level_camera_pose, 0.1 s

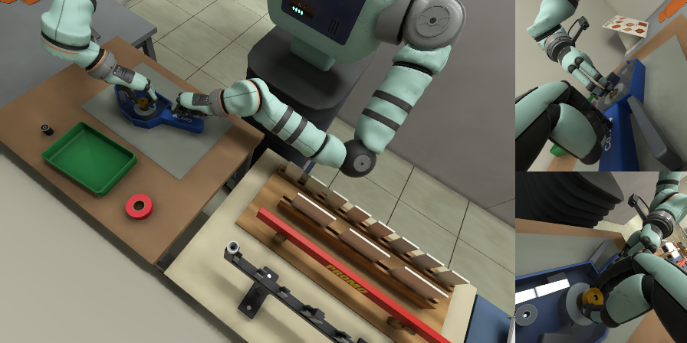R -212 580 462, 1 100 -1, 100 -1 -10, 18, tips 14 24 104, 21 55 106, 5 54 105. L -115 592 437, -43 90 2, 90 43 -5, 0, tips 18 -37 67, 14 -43 105, 5 -37 62. Base. Camera 1483, 12 89 44, 99 -14 0
R447645366501600499600499490018t500500500i500500500m500500500 L471648359457590502590543495000t500500500i500500500m500500500 B500500500

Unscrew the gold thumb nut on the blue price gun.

R447645365501600499597500525003t500505499i499497499m500498499 L471651359458591502591542495000t500500501i500500499m500500501
